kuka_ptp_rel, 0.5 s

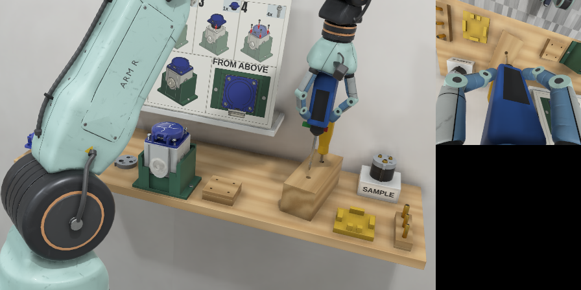R joints 36 19 79 9 76 -113, 426 -284 224, 1 5 -100, 26 96 5, 41, tips 0 -27 145, 25 18 146, -26 12 145. Torso joints 205. Base. Camera -482 -350 591, 85 26 -46, 32 -95 6

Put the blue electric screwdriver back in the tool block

PTP_REL {A1 -0.05, A2 0.98, A3 4.35, A4 0.73, A5 -5.76, A6 -1.05}
GRIP(26.2)
